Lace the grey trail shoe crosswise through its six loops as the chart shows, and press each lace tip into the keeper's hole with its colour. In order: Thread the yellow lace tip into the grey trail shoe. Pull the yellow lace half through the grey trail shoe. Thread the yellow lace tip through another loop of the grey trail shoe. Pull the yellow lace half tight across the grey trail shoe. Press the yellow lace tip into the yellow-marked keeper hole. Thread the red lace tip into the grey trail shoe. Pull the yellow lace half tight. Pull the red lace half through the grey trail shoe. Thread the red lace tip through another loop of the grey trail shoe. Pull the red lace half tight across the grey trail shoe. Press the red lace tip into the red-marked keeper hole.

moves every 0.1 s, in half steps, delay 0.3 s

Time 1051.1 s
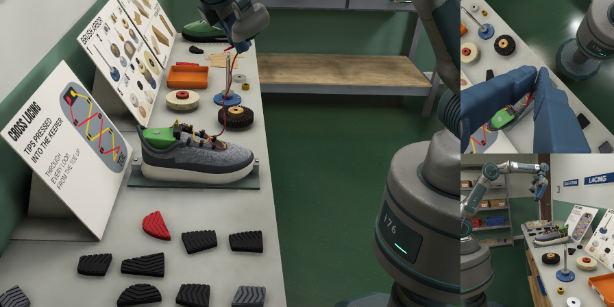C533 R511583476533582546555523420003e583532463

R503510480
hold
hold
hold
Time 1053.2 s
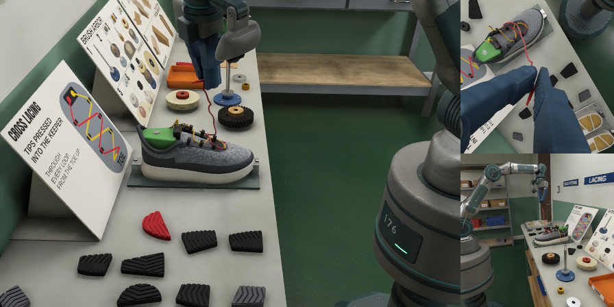C533 R495590445506597521565512425003e582533457

R436516484493480516500
R438516486494478517500
R441516487495480515500
R465510492496488511500
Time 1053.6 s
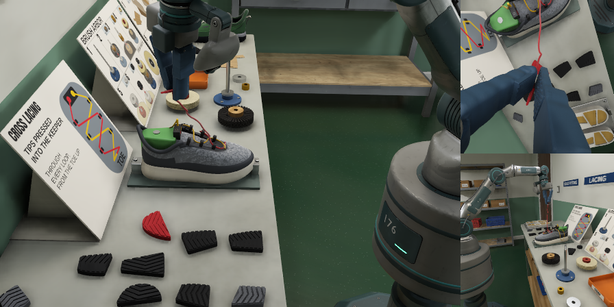C533 R480594440493598517575516436003e576538456

hold
R503496500
hold
hold
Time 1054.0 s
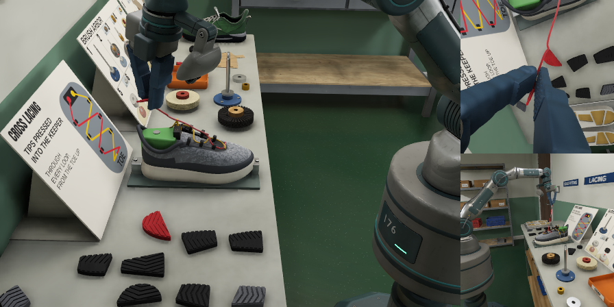C533 R470597437483598512580521444003e572542455

hold
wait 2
R536488523500516493500
R571480548501530487500
R585474561502536486500
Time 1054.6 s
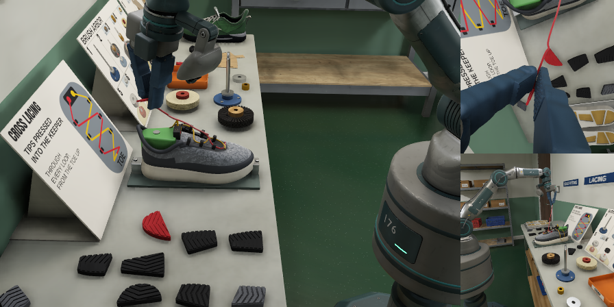C533 R470597437483598512580521444003e573541455

R584478556501536486500
R582480556501538484500
R583478556502538483500
R576480559500538483500
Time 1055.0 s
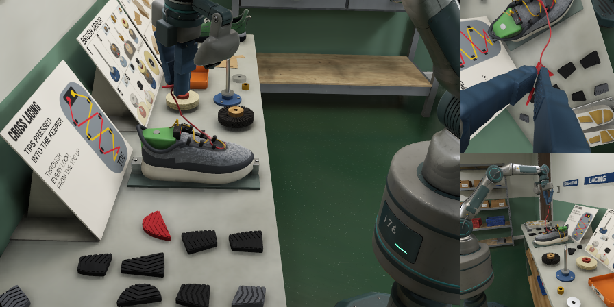C533 R484593447493599515568515429003e579535459

R565484566497540486500
R547488576491546491500
R531492585487552494500
R519496590484554496500
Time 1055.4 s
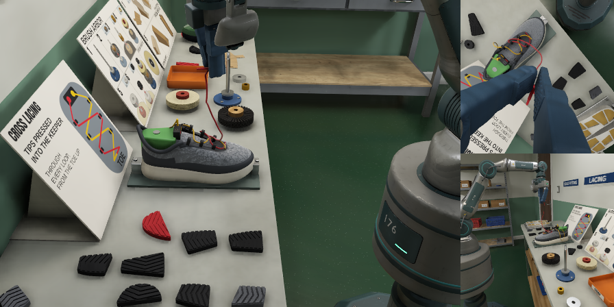C533 R500590460508599515547509412003e587529465

R514496590484554500500
R513496591484556500500
R511496591486556499500
R507498586486554499500
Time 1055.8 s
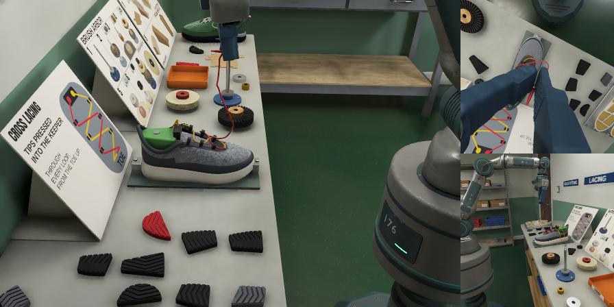C533 R505589478515599500510498401003e590527474

R500498579486552502500
R487502571493546506500
R474504565501538508500
R461508555508532512500
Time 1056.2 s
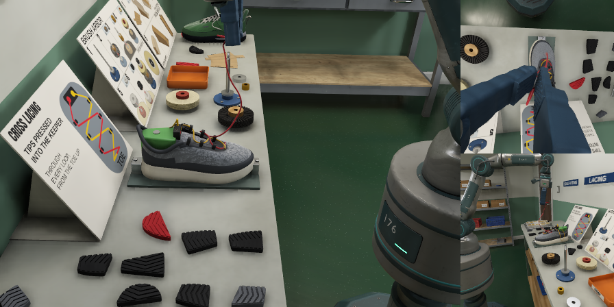C533 R506588497512598482469487406003e591527485

R450510550510528515500
R446510545511528514500
R443510544510528515500
R443510541511526514500
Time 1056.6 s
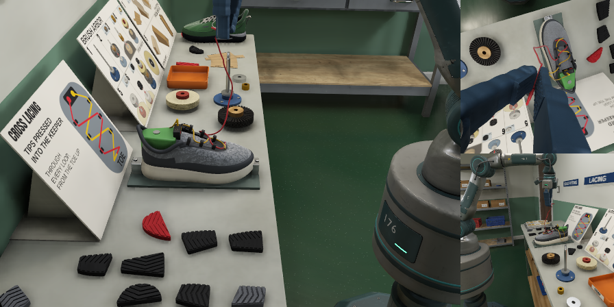C533 R499590511500598481445484418003e590529491

R444508543513526515500
R444508542512528516500
R443508542512528517500
R444510541511528515500
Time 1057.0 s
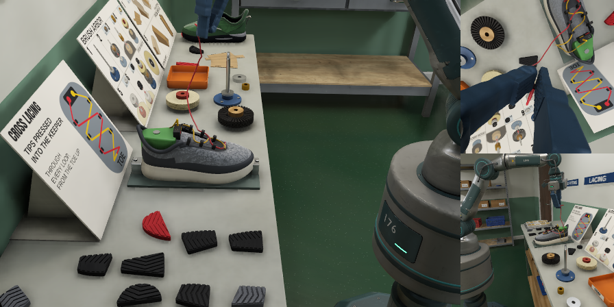C533 R486593521488599489431484430003e585533495

R450508540512526514500
R469504525508516510500
hold
hold
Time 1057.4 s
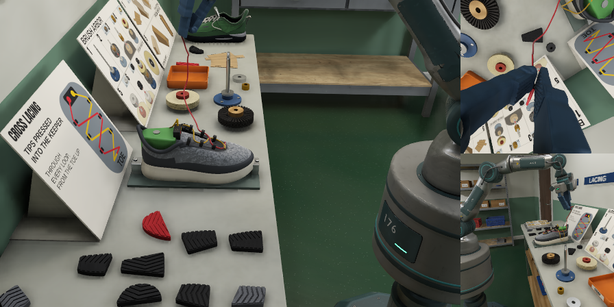C533 R475595529478598499420481442003e579537497

hold
hold
hold
R502496497
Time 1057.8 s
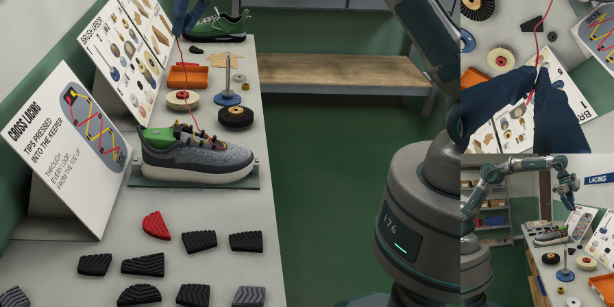C533 R471596532474596504417480448003e577539497

hold
hold
hold
R503496499
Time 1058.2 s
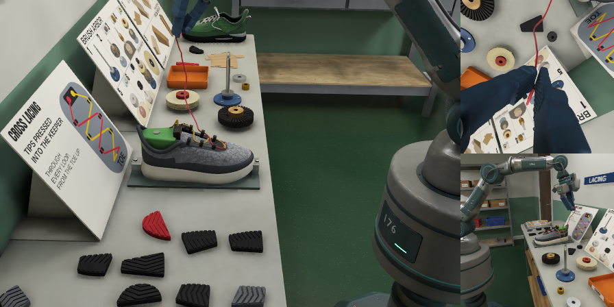C533 R471596532474596504417480448003e578539497

hold
hold
hold
hold
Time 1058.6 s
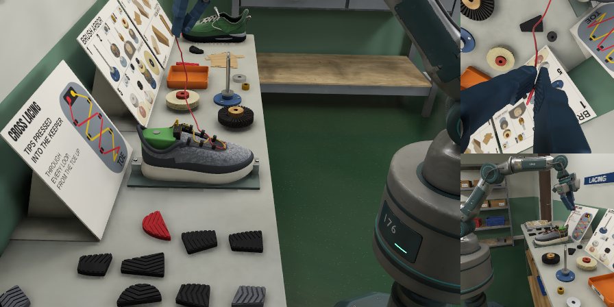C533 R471596532474596504417480448003e577539497

hold
hold
hold
hold
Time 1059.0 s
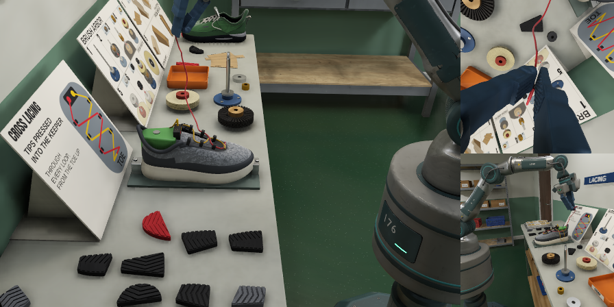C533 R471596532474596504417480448003e577539497

R504464477517494507500
R505430455533488515500
R508412437541484517500
R502422437540482516500
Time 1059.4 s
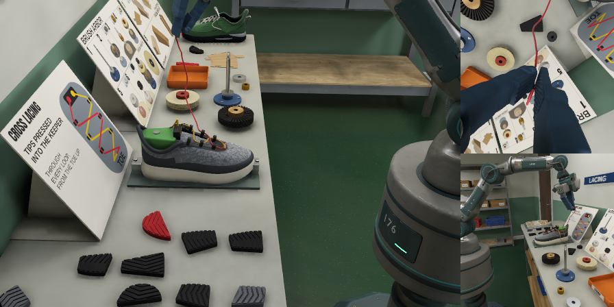C533 R471596532474596505418480447003e577539497

R489440432531472514500
R478456420525460514500
R475466414521452513500
R474472412518450513500
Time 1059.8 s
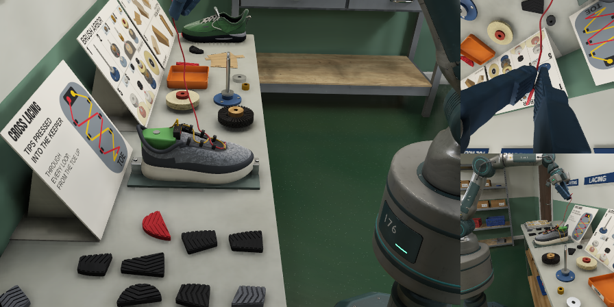C533 R471580519460588527428488432003e589528485

R476482413513446510500
R477490413509440506500
R480496414506438504500
R483500415505436503500
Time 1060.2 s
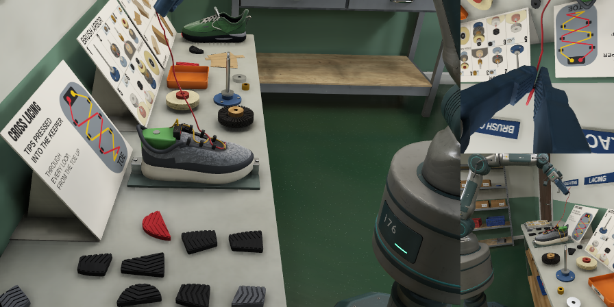C533 R465573501443579522457494410003e596524478

R488504415504436501500
R495508414506436502500
R511512411510438499500
R523516409513438495500
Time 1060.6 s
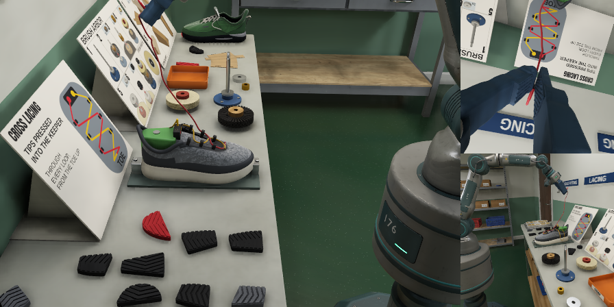C533 R460574483437577498502499400003e597523477

R531518407515438493500
R534520407515438492500
R537522407516438491500
R535520413515442492500
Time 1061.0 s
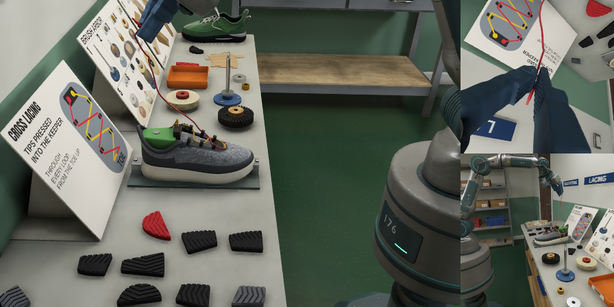C533 R463577464444580477547507412003e594524476

R523512445509464495500
R511502480
hold
hold
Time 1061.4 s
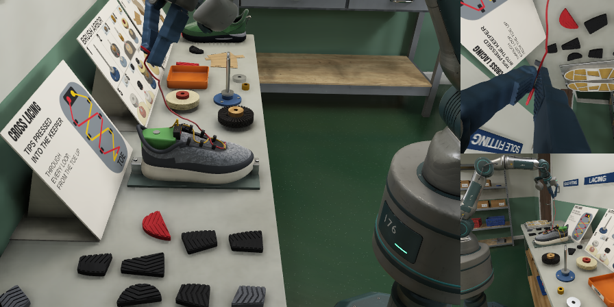C533 R469582445461586466579513440003e590527472

R502498499
hold
hold
hold
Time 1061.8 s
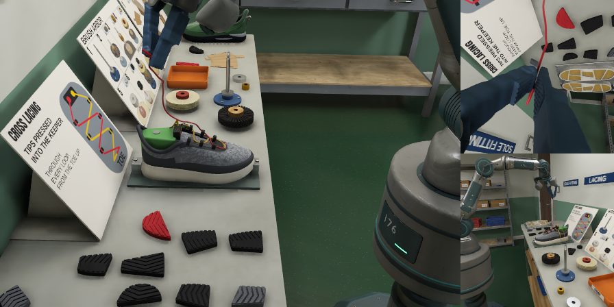C533 R470582445462586465580512442003e590527472

hold
hold
hold
hold
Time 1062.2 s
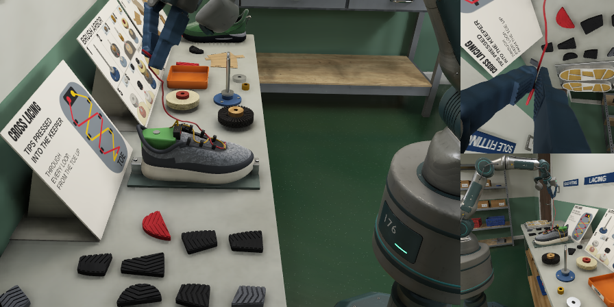C533 R470582445462586465580512442003e590527472

hold
hold
hold
hold
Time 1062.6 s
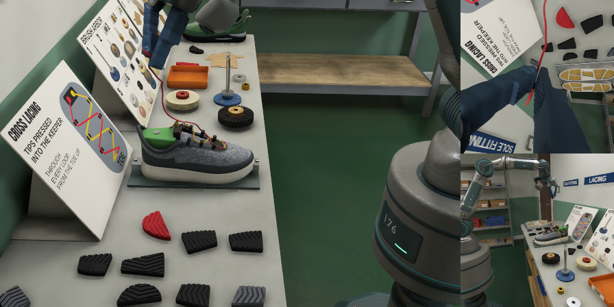C533 R470582445462586465580512442003e590527472

hold
hold
R545506488504476495500
R588516478508454490500
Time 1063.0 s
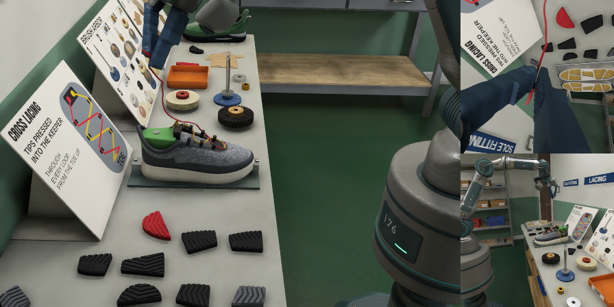C533 R470582445462586465580512442003e590527472

R606518474510448490500
R606518472510446489500
R603520475511446488500
R603520477511446487500
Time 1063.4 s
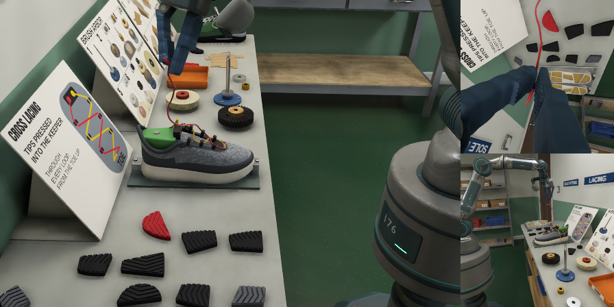C533 R481584442473588462591510460003e593525472

R604520480512446486500
R602522490512448488500
R596530511510458491500
R588536532511470495500
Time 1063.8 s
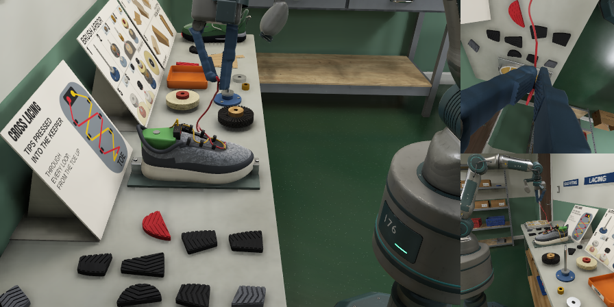C533 R503589437495593463600505499003e600522470

R585538544509476496500
R582538549509478496500
R579540550511476497500
R580540550511476497500
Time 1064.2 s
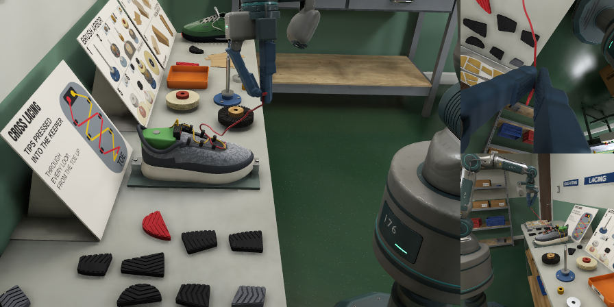C533 R522596441509595470596499527003e608519470

R581540550510478497500
R581542550510478498500
R574546550510480498500
R563550553511482497500
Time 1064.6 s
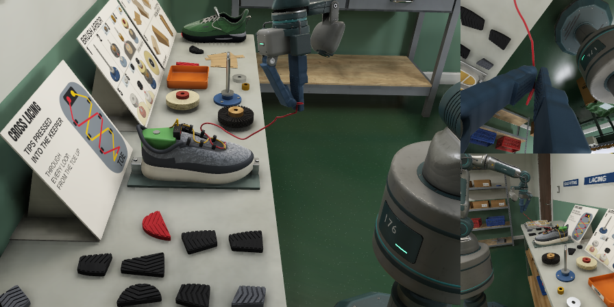C533 R539605451515597478590496543003e619516472

R546560556507488495500
R533568557506494494500
R528574560506498494500
R526574559506500494500
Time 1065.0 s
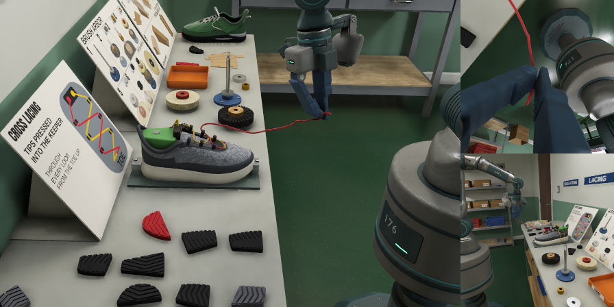C533 R554616463519597487583491554003e628514473

R525574561505500496500
R522572559505502496500
R510562551507512500500
R494550541513526506500
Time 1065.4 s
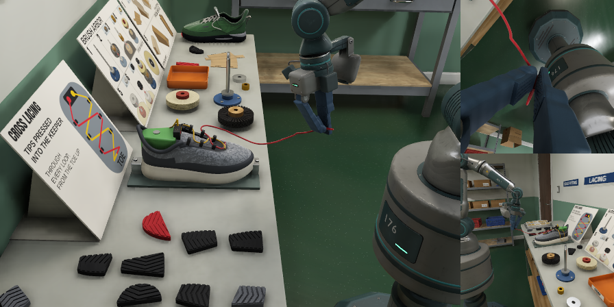C533 R559633475523597490582486555003e622515475

R478530527517544510500
R463512515519556512500
R455490500515562510500
R450474487511564507500
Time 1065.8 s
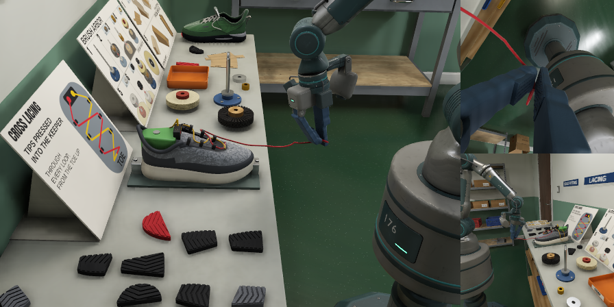C533 R560645485523597492587484547003e614517478

R450464481507566505500
R450462479508566504500
R449460480507564505500
R454464480505560505500
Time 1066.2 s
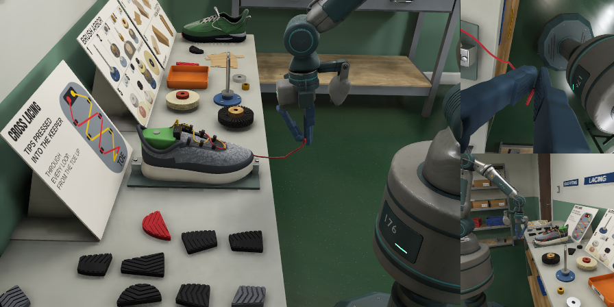C533 R549643485513599495599487496003e613517478

R472476487503538503500
hold
hold
hold
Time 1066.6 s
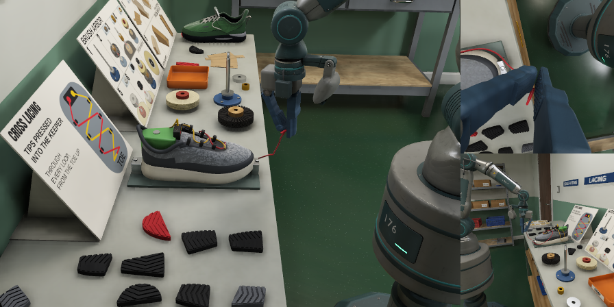C533 R539636481508600495587491452003e612518477

R493462520500526500500
R484428541500554500500
R481412554500564500500
R479416552500564500500
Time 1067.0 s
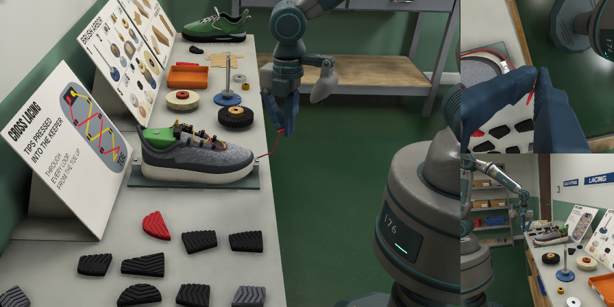C533 R539635481508600495585491449003e612518477

R476424551500564500500
R472432554500564503500
R461446559499564506500
R452458563498564510500
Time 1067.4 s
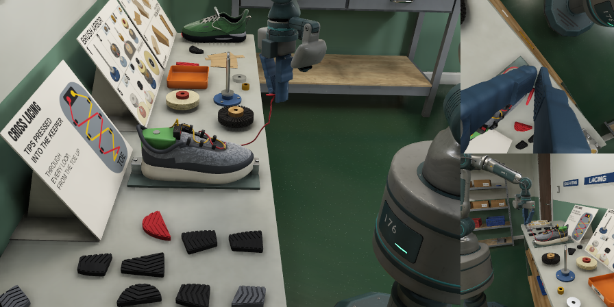C533 R533617492505600492553491416003e616517479

R446470565497564512500
R445474565496562512500
R443476565498562512500
R442476564499562512500
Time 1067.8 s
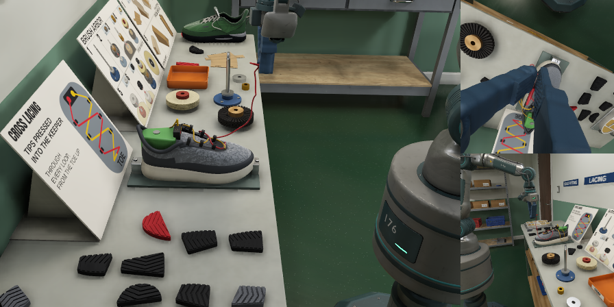C533 R524607505496599490508491401003e614517482

R444476562499562513500
R446478562498562513500
R445484556499556512500
R443490552499550510500
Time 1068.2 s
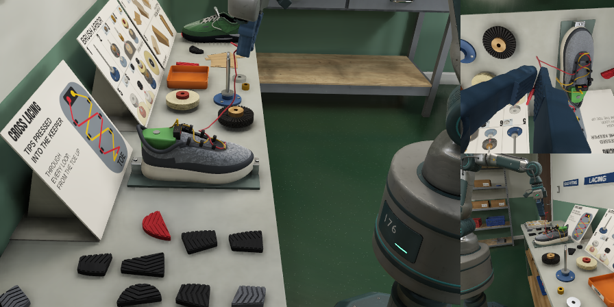C533 R511602520484599493463488408003e608520487

R441500545498538507500
R440508542497528503500
R440512538497524503500
R441514535497522503500
